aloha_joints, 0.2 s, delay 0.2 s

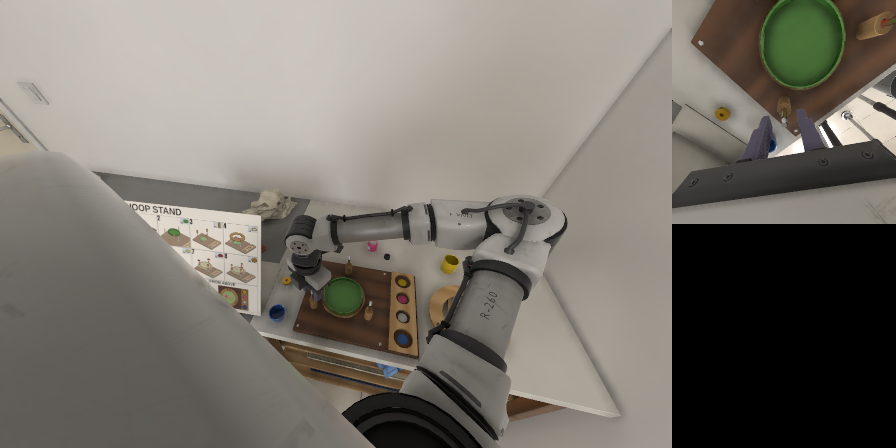R joints 9 104 -99 130 94 -75 125, 453 302 95, 1 0 -100, -8 -100 0, 36. Torso joints 652. Base. Camera 236 51 649, 58 45 -68, 61 -79 0
[0.150, 1.808, -1.726, 2.269, 1.648, -1.305, 2.174, 0.32, 0.652, 0.000, 0.000, 0.000]

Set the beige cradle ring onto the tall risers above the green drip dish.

[0.333, 1.845, -1.613, 2.328, 1.736, -1.355, 2.019, 0.52, 0.652, 0.000, 0.000, 0.000]
